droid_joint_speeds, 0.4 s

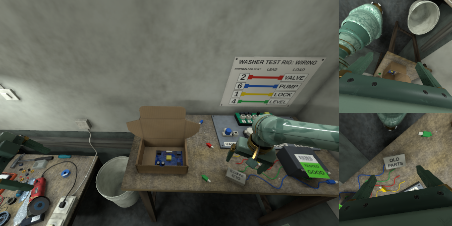R joints 47 81 -68 126 95 -88 112, 316 -361 106, 0 1 -100, 63 78 1, 104. L joints 39 66 -31 105 129 -109 -27, 418 333 206, 0 -42 -91, 100 0 0, 110. Torso joints 391. Base. Head -13 42. Camera 129 -19 614, 72 -17 -67, -23 -97 0

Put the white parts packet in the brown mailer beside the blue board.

[0.01, -0.03, 0.00, 0.11, -0.04, -0.06, 0.25, 0.06, 0.00, 0.00, 0.00, 0.00, 0.00, 0.00, 0.00, 0.00, 0.000, 0.000, 0.000, 0.000, 0.00, 0.00]
